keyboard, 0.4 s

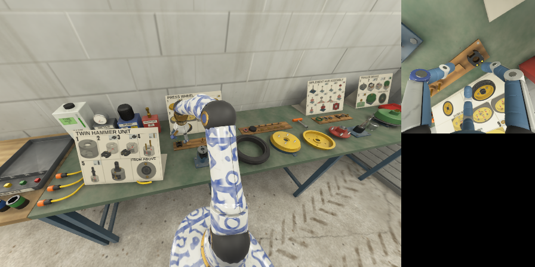R -120 582 622, -10 97 21, -57 -23 79, 58, tips 0 -37 147, 32 18 147, -32 18 146. Base. Camera 1557, 0 66 75, 100 0 0

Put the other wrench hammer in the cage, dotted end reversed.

> a25 f32 w29 k8 q31 l8 x1
